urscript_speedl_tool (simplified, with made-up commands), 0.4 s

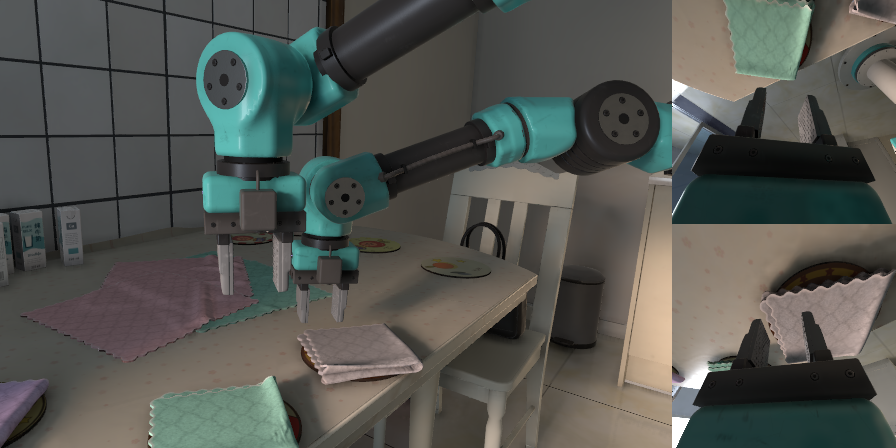R -14 283 717, -4 100 -1, 97 4 24, 42. L -78 158 488, 0 100 0, 97 0 26, 42. Camera 340, 1 20 98, 100 -3 0

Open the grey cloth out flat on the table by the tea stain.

right: speedl(in_tool([-0.002, -0.003, 0.004, 0.00, 0.00, 0.00]), a=5)
right: rq_move(141)
left: speedl(in_tool([-0.001, -0.001, 0.001, 0.00, 0.00, 0.01]), a=5)
left: rq_move(141)
